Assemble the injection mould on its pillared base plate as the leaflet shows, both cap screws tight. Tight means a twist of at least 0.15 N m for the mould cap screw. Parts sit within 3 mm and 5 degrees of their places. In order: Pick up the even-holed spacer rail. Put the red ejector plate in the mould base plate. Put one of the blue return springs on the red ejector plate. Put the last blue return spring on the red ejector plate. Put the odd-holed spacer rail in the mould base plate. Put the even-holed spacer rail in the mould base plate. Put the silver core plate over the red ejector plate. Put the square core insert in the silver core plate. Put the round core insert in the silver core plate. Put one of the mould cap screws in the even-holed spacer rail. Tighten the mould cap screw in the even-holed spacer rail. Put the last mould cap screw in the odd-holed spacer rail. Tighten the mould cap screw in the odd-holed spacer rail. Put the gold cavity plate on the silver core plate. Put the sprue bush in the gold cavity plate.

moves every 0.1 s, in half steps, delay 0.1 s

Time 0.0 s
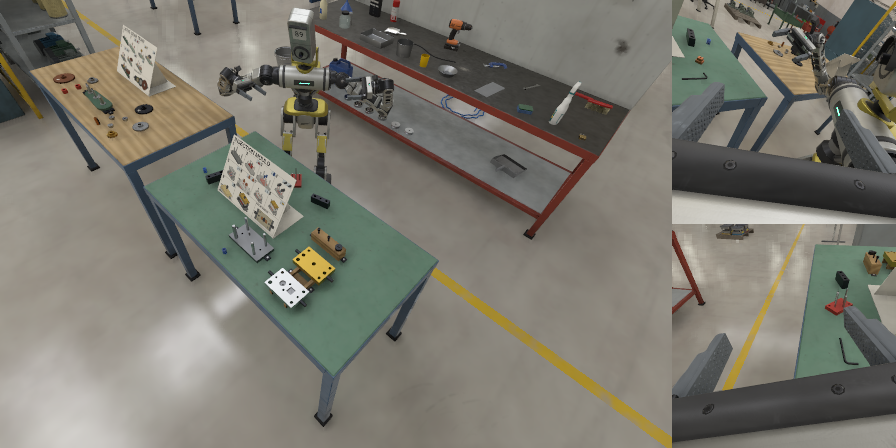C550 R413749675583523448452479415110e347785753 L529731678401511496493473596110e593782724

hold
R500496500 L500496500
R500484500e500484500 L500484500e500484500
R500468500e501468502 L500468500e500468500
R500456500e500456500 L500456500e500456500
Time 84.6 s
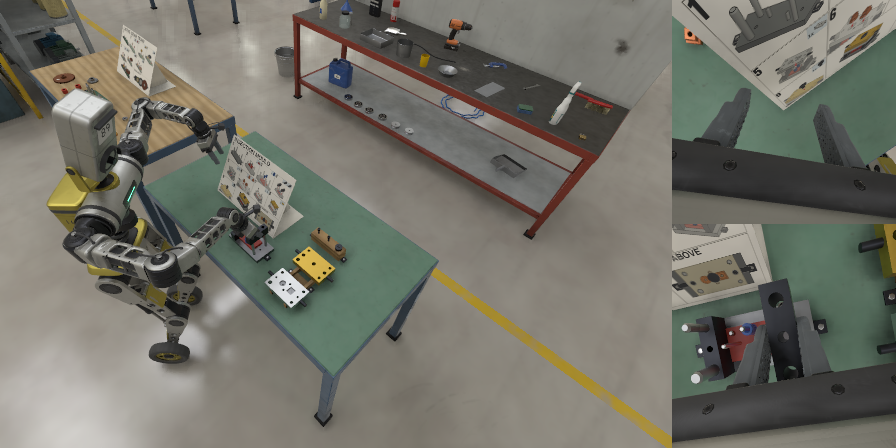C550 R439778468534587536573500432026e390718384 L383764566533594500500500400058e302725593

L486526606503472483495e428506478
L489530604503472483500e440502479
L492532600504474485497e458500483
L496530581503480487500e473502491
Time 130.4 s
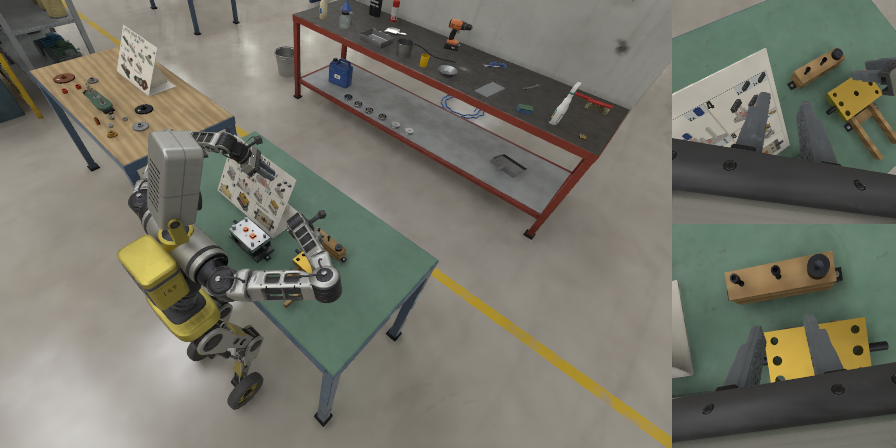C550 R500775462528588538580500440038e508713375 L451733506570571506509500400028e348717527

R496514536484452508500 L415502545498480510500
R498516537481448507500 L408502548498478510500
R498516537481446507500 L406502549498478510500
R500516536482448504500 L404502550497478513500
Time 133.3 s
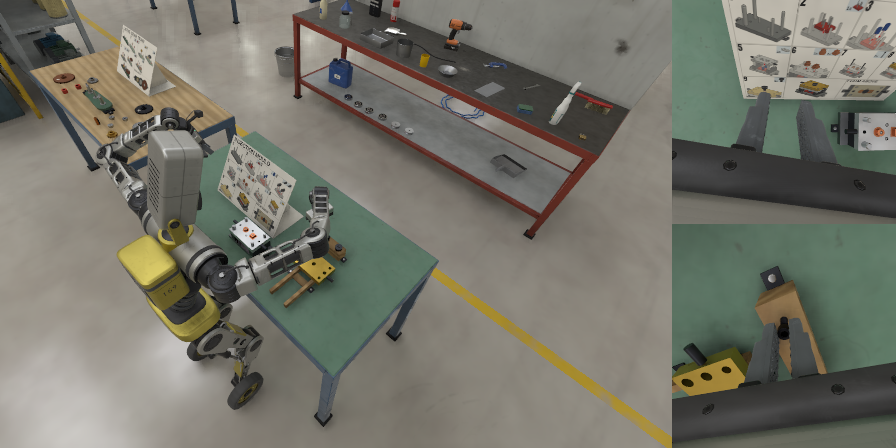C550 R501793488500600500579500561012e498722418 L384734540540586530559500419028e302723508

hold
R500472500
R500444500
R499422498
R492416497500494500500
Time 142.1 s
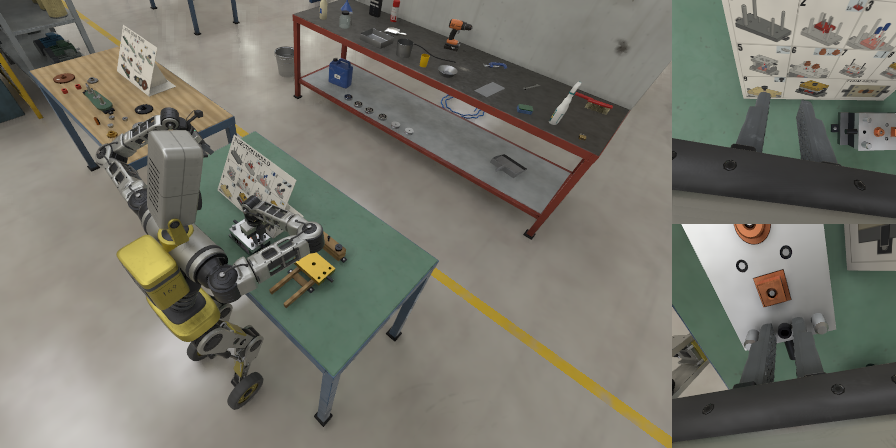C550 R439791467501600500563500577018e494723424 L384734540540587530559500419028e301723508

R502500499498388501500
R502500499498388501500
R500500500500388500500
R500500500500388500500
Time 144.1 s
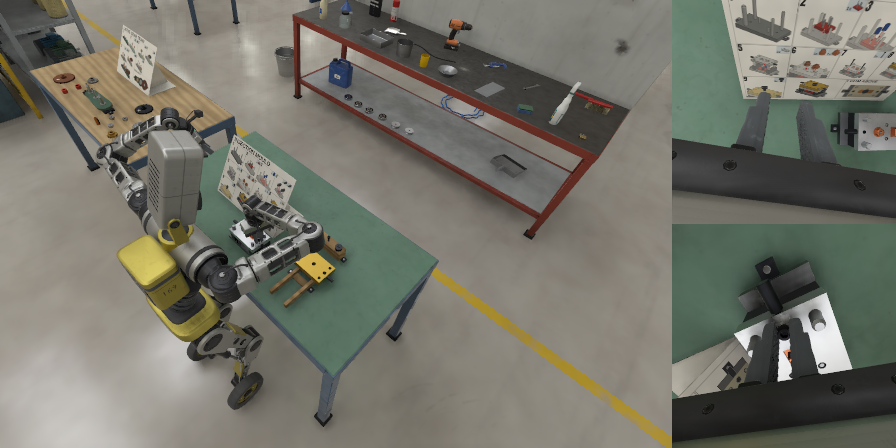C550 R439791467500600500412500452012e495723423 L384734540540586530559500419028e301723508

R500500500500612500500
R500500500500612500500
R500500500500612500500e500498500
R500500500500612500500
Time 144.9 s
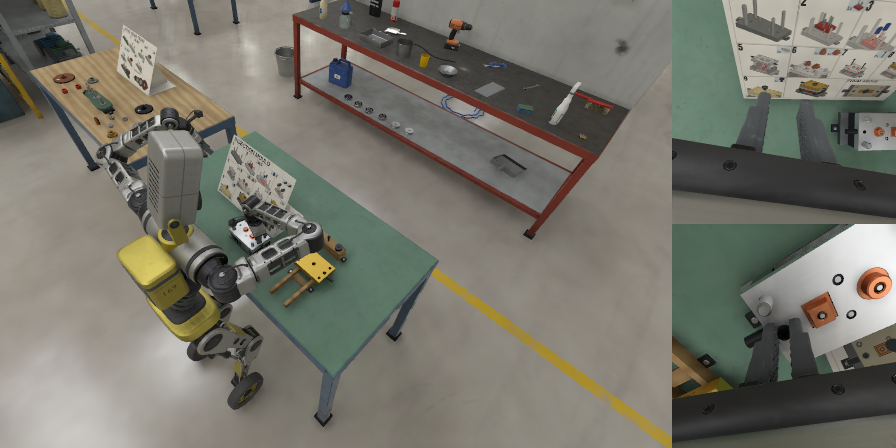C550 R438791467500600500459500591012e495723423 L384734540540586530559500419028e301723508

R504500498500612500500
R504500498500612500500
R504500498500612500500
R503500496497612499500
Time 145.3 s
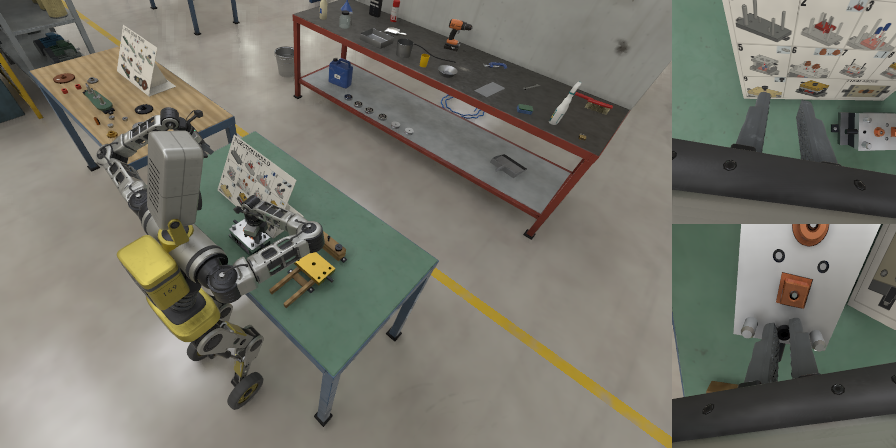C550 R438791468500600501548500588012e495723423 L384734540540586530559500419028e302723509

R503500496497614499500
R503500496498612501500
R503500496500612500500e503496496
R502500495497612499500 Le499496498
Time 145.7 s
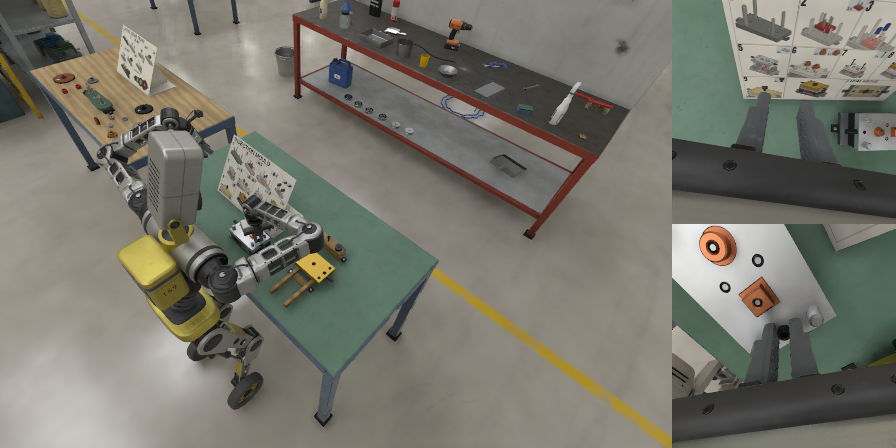C550 R439791468499600501594500533012e495724423 L384734540540586530559500419028e302723509

R502500495497612499500
R500500496497612499500
R500500496498612501500
R500500496498612501500
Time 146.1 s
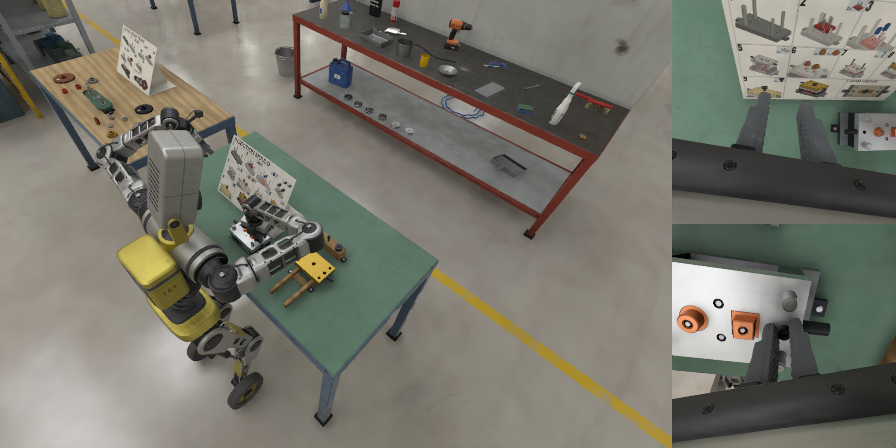C550 R439791468500600500588500453012e495723423 L384734540540587530559500419028e301723508

R500500496498612501500
R498500496498612501500
R498500496498612501500
R498500496498612501500e500496500
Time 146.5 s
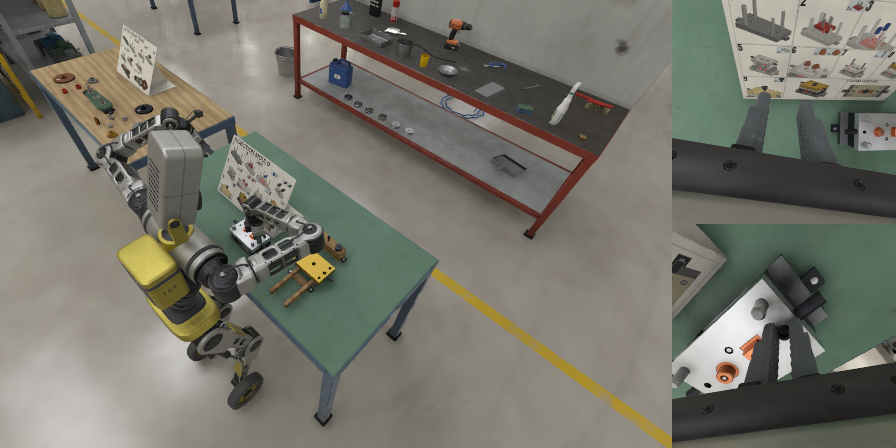C550 R439791468500600500515500401012e495724423 L384734540540587530559500419028e301723508

R498500496498604501510
R499500498500566500506
R500500500500518500500
R500500500500458500500
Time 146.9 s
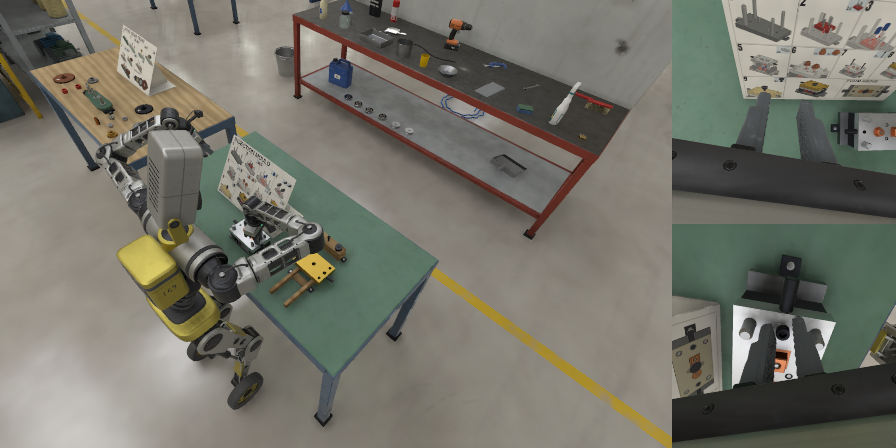C550 R439791467500600501466501406018e495723423 L384734540540586530559500419028e301723508

R500500500500412500500
R500500500500392500500
R500500500500388500500
R500500500500388500500
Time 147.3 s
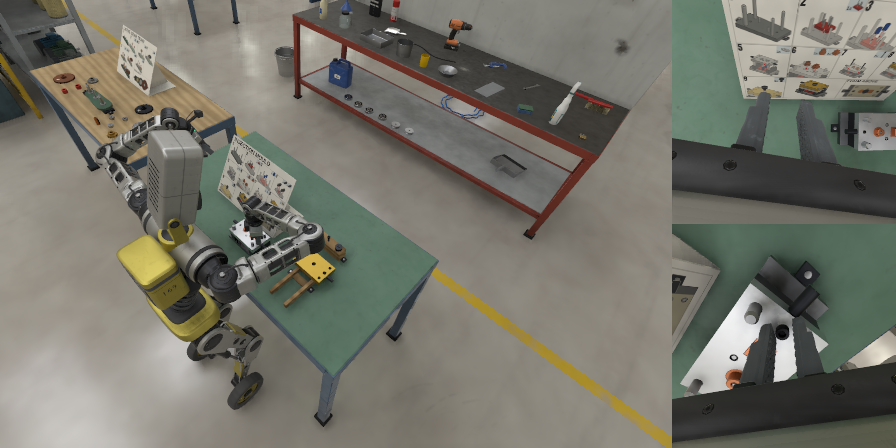C550 R439791467500600500537500407018e495724423 L384734540540587530559500419028e301723508

R500500500500388500500
R500500500500388500500
R498500501500386500500
R498500501500388500500e500490500
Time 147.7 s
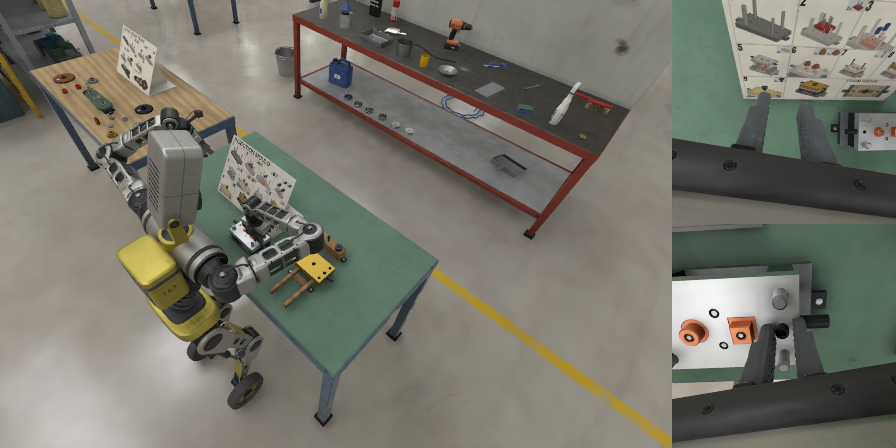C550 R439791467500600500590500455018e495724423 L384734540540586530559500419028e301723508

R500500500500388500500 Le501502502
R502500499500388500500
R500500500500388500500
R500502500500388500500
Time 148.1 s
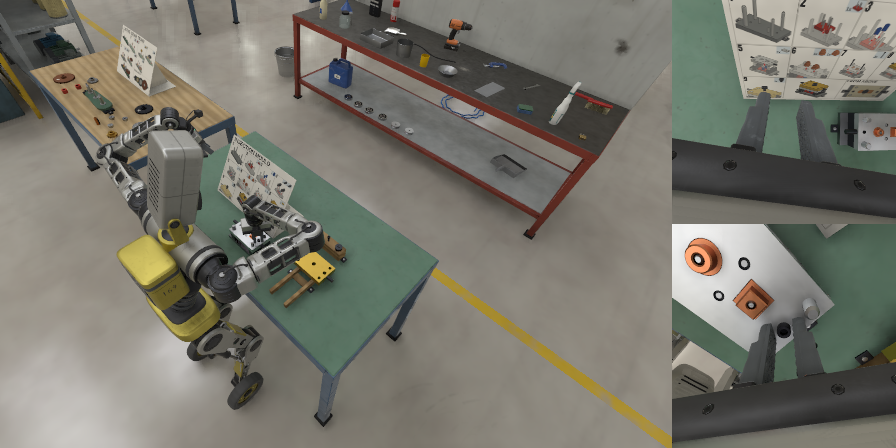C550 R439791467500600500589500545018e494722424 L384734540540586530559500419028e301723508

R500500500500388500500
R500500500500388500500
R500500500501388502500
R500500500501388502500
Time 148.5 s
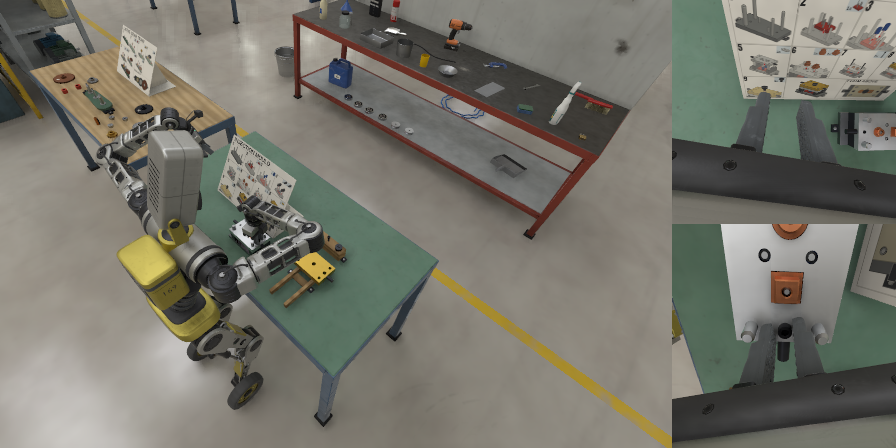C550 R439791467500600500527500596018e494723423 L384734540540586530559500419028e301723508

R500500500500388500500
R500500500500388500500
R500500500500388500500
R500500500500388500500e500492500
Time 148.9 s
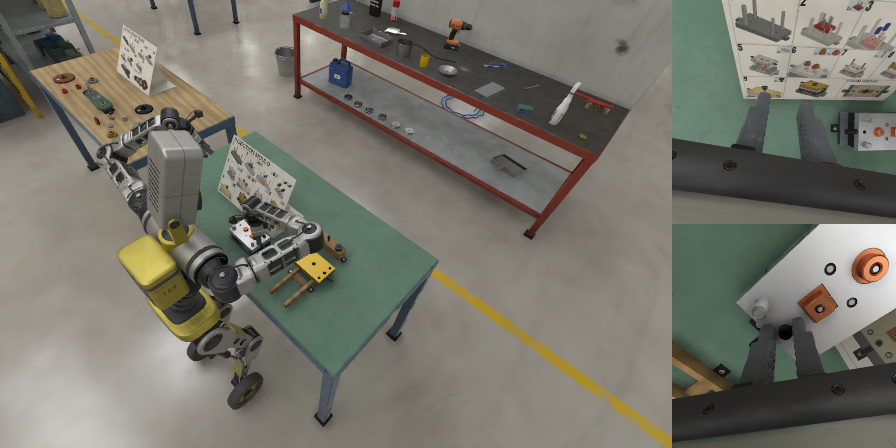C550 R439791467500600500447500585018e495723423 L384734540540586530559500419028e301723508

R500500500500388500500
R500500500500388500500
R500500500500388500500
R500500500500388500500
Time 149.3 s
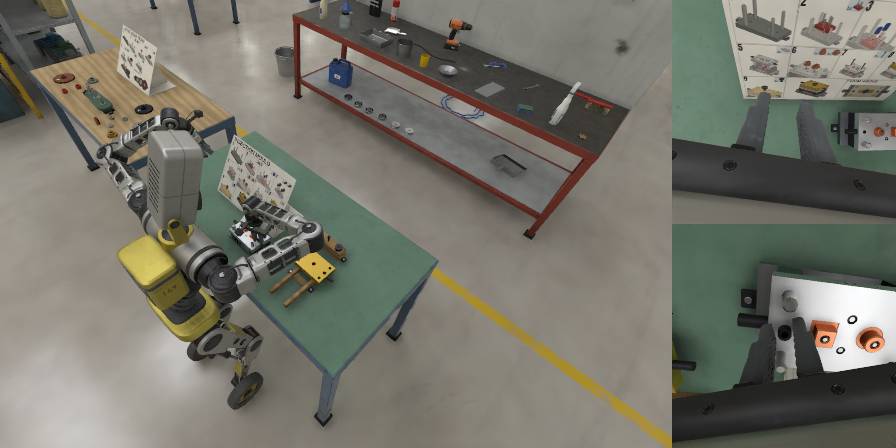C550 R439791467500600500404500528018e495722423 L384734540540586530559500419028e301723508

R500500500500388500500
R500500500500388500500
R500500500500396500500
R500500500500434500500
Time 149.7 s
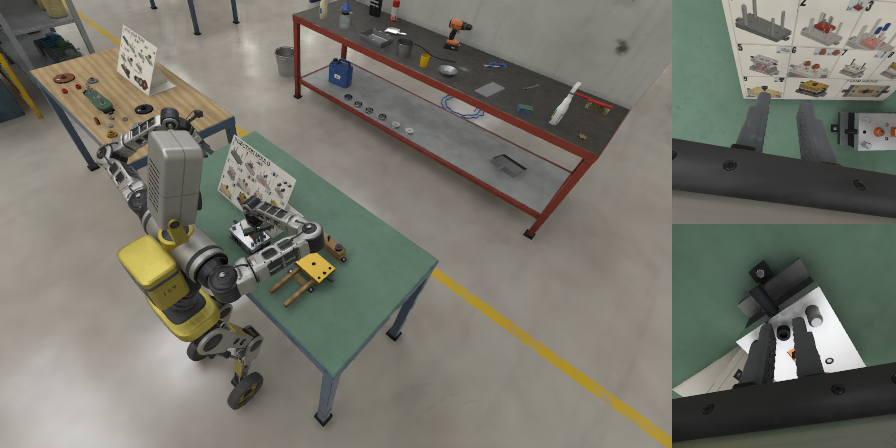C550 R439791467500600500414500449018e495723423 L384734540540586530559500419028e302723508

R500500500500474500500
hold
R500500500500500500482
hold
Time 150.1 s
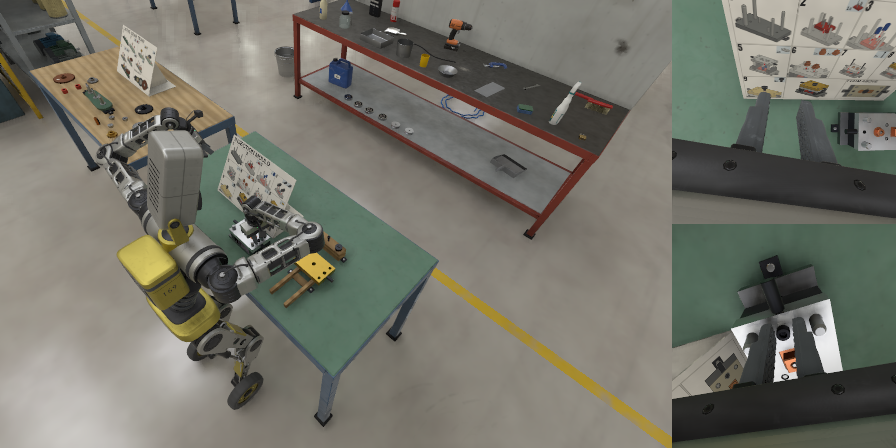C550 R439791467500600500426500433018e495723423 L384734540540586530559500419028e302723508

hold
hold
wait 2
R500500500500546500500e500494500
R500500500500592500500
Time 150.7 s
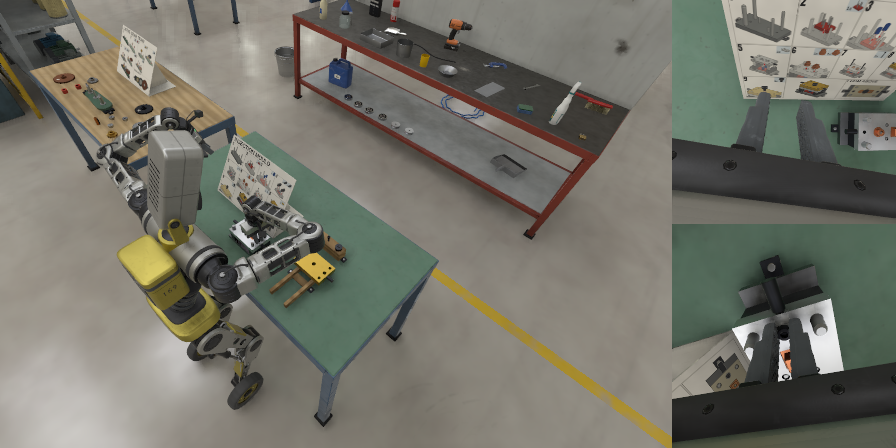C550 R439791467500600500424500435012e495723423 L384734540540587530559500419028e302723508

R500500500500612500500
R500500500500612500500
R500500500500612500500
R500500500500612500500e500498500
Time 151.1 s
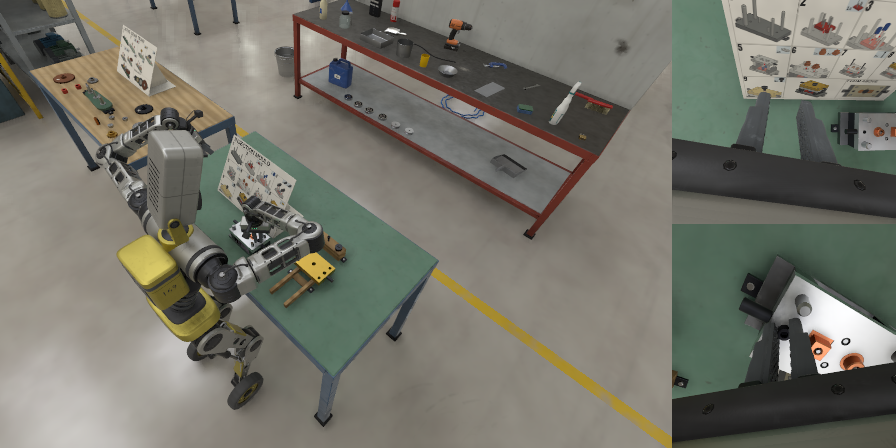C550 R439791467500600500401500511012e495723423 L384734540540586530559500419028e301723508

R502500499500612500500
R502500499500612500500
R502500499500612500500
R502500499500612500500e498494501
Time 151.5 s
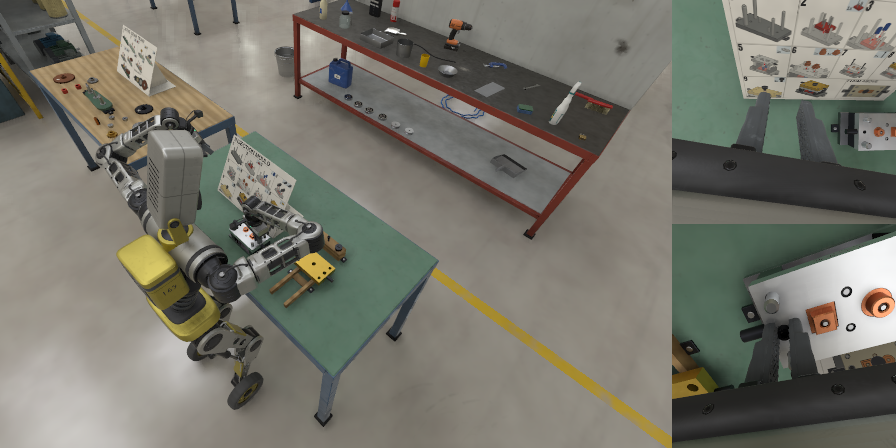C550 R439791467500600500441500580012e495723423 L384734540540586530559500419028e301723508

R502500499500612500500
R502500499500614500500
R504500498500614500500
R504500498500612500500
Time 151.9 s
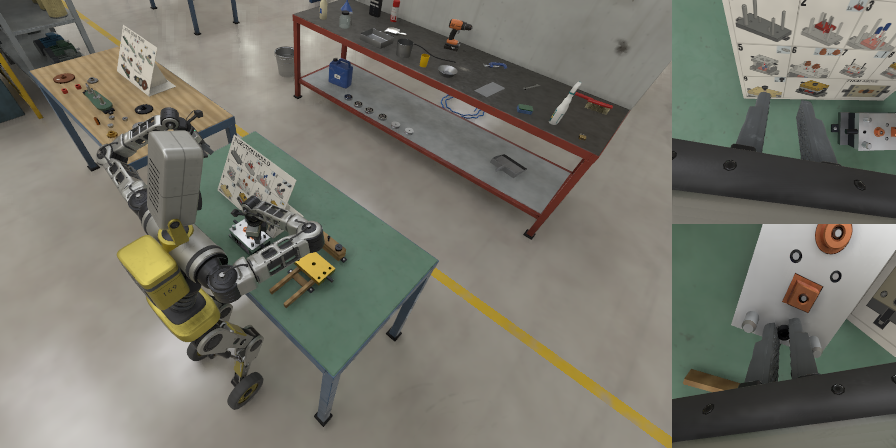C550 R439791468500600500520500598012e494723424 L384734540540587530559500419028e302723509

R503500496498612501500
R503500496497612499500
R503500496497612499500
R503500496497612499500e500492500
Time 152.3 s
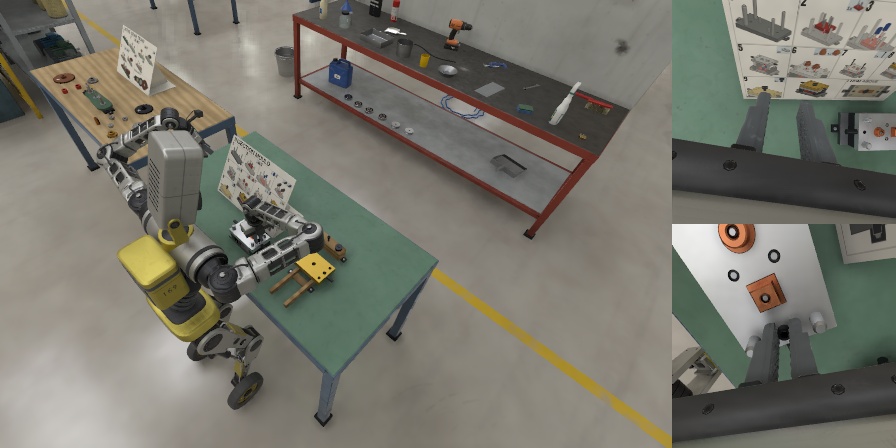C550 R439791468500600500590500543012e495724423 L384734540540586530559500419028e302723509

R503500496500612500500
R500500496500612500500
R500500496498612501500
R500500496498612501500
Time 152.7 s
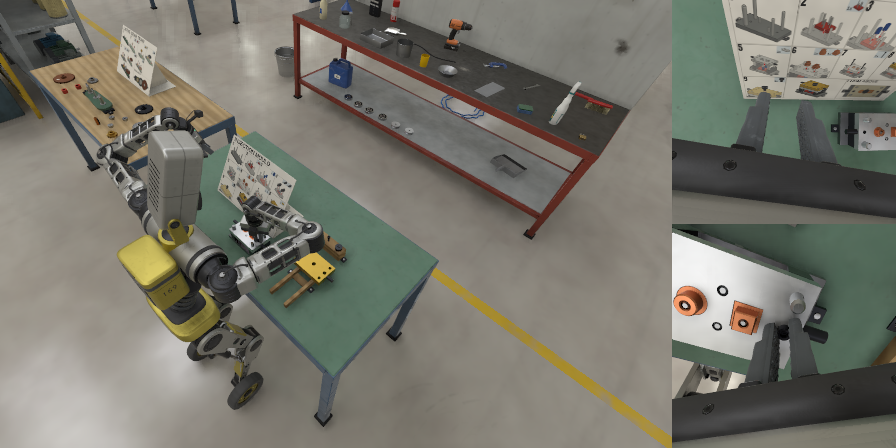C550 R439791468500600501593500462012e495723423 L384734540540587530559500419028e302723509

R500500496498612501500
R500500496498612501500
R500500496498612501500
R498500496498612501500
